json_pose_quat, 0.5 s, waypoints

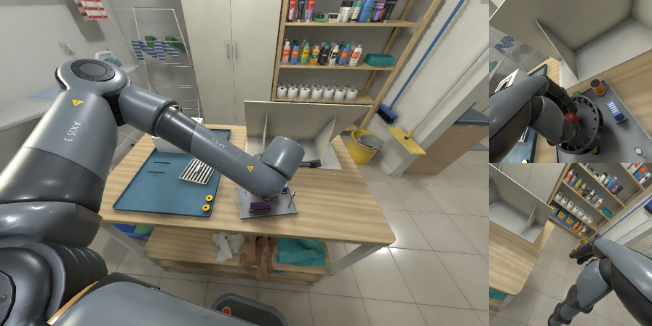R 380 -419 372, 1 0 -100, 100 1 1, 96, tips 17 -13 122, 29 106 123, 6 107 125, -18 107 121. L 487 35 86, 0 -1 -100, -90 -44 1, 16, tips 17 -29 123, 25 -61 123, 6 -63 124, -13 -41 60. Base. Head 15 45. Camera 128 20 512, 68 18 -71, 25 -97 0
{"right": {"position": [0.380, -0.419, 0.372], "rotation": [0.003, 0.705, 0.709, 0.004], "gripper": 0.096, "thumb": [0.017, -0.013, 0.122], "index": [0.029, 0.106, 0.123], "middle": [0.006, 0.107, 0.125], "ring": [-0.018, 0.107, 0.121]}, "left": {"position": [0.487, 0.035, 0.086], "rotation": [0.004, 0.848, -0.530, 0.000], "gripper": 0.016, "thumb": [0.017, -0.029, 0.123], "index": [0.025, -0.061, 0.123], "middle": [0.006, -0.063, 0.124], "ring": [-0.013, -0.041, 0.060]}, "base": [0.000, 0.000, 0.000], "head": [0.254, 0.790]}

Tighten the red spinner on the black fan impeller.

{"right": {"rotation": [0.003, 0.705, 0.709, 0.003], "index": [0.029, 0.106, 0.124]}, "left": {"position": [0.485, 0.034, 0.087], "rotation": [0.001, 0.463, -0.886, 0.003], "gripper": 0.002, "thumb": [0.017, -0.046, 0.118], "index": [0.025, -0.056, 0.122], "middle": [0.006, -0.052, 0.121], "ring": [-0.013, -0.042, 0.057]}}
